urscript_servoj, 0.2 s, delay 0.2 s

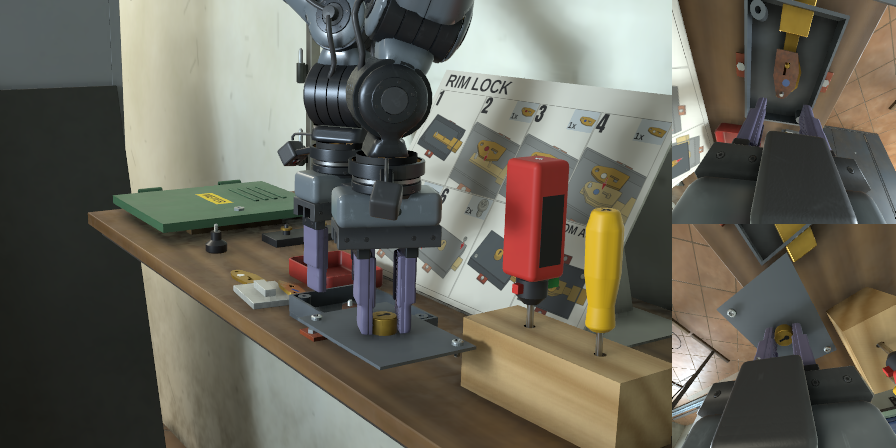R joints 70 23 -124 91 -48 -19 88, 368 -139 71, 0 0 -100, 93 -37 0, 25. L joints 62 9 -113 65 -55 -14 59, 431 57 52, 0 0 -100, -100 -2 0, 49. Torso joints 709. Base. Camera -102 -873 367, 48 85 -23, 87 -49 1
servoj([1.2169, 0.3989, -2.1685, 1.5821, -0.8339, -0.3352, 1.5403]) # right
rq_move(187) # right
servoj([1.0859, 0.1516, -1.9662, 1.1417, -0.9549, -0.2496, 1.0299]) # left
rq_move(122) # left
set_torso([0.709])
set_base([0.000, 0.000, 0.0000])

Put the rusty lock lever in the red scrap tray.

servoj([1.2187, 0.4002, -2.1676, 1.5846, -0.8346, -0.3350, 1.5406]) # right
rq_move(254) # right
servoj([1.0540, 0.0166, -1.9552, 0.9765, -0.9689, -0.2228, 1.0150]) # left
